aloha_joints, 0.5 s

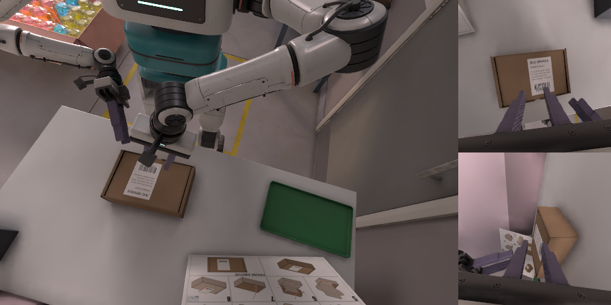R joints 47 56 -120 138 119 74 -159, 362 -105 917, 89 41 -21, -24 2 -97, 30. L joints 114 24 -118 106 -73 53 69, 440 24 969, 8 -25 -96, -8 -97 24, 40. Torso joints 391. Base. Camera 643 170 1548, -41 6 -91, -11 99 12
[1.989, 0.421, -2.059, 1.849, -1.268, 0.924, 1.203, 0.31, 0.815, 0.975, -2.101, 2.400, 2.074, 1.286, -2.767, 0.24, 0.391, 0.000, 0.000, 0.000]

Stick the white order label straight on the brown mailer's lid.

[1.988, 0.420, -2.059, 1.848, -1.269, 0.923, 1.204, 0.31, 0.771, 0.994, -2.066, 2.399, 1.999, 1.405, -2.739, 0.24, 0.391, 0.000, 0.000, 0.000]
